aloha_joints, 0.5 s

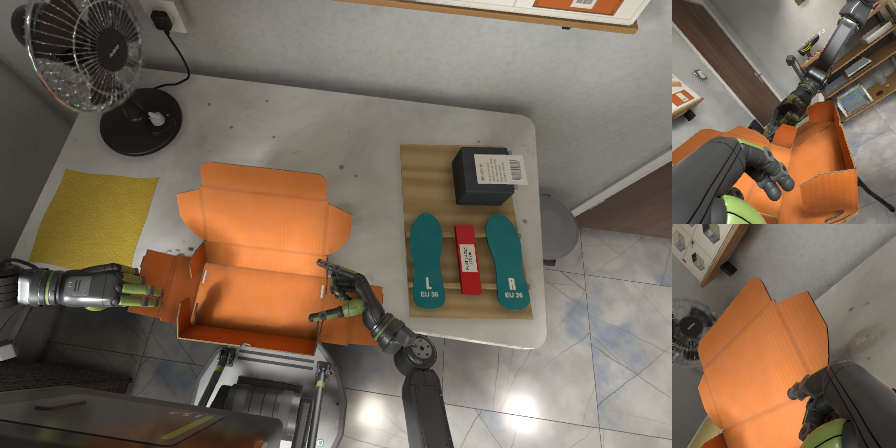R joints -27 30 -5 99 128 -45 -24, 299 -142 84, -2 99 -10, 100 2 -6, 68, tips 15 -11 124, 15 102 125, 6 43 74, -10 41 65, -21 39 59. L joints 58 81 -118 118 0 28 34, 228 190 89, 8 -47 -88, -17 86 -48, 46, tips 15 -16 124, 23 -77 125, 6 -77 125, -10 -41 66, -22 -39 60. Torso joints 455. Base. Camera 173 -187 809, 35 4 -94, 14 -99 1
[1.021, 1.414, -2.062, 2.060, 0.002, 0.486, 0.601, 0.48, 0.015, -0.016, 0.124, 0.023, -0.077, 0.125, 0.006, -0.077, 0.125, -0.010, -0.041, 0.066, -0.022, -0.039, 0.060, -0.464, 0.520, -0.090, 1.726, 2.227, -0.793, -0.421, 0.71, 0.015, -0.011, 0.124, 0.015, 0.102, 0.125, 0.006, 0.043, 0.074, -0.010, 0.041, 0.065, -0.021, 0.039, 0.059, 0.455, 0.000, 0.000, 0.000]

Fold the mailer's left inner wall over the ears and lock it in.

[1.021, 1.413, -2.062, 2.059, 0.002, 0.486, 0.601, 0.48, 0.015, -0.016, 0.124, 0.023, -0.077, 0.125, 0.006, -0.078, 0.125, -0.010, -0.041, 0.066, -0.021, -0.039, 0.060, -0.521, 0.515, -0.080, 1.742, 2.226, -0.786, -0.421, 0.72, 0.015, -0.011, 0.124, 0.015, 0.105, 0.124, 0.006, 0.043, 0.075, -0.010, 0.041, 0.065, -0.021, 0.039, 0.059, 0.455, 0.000, 0.000, 0.000]
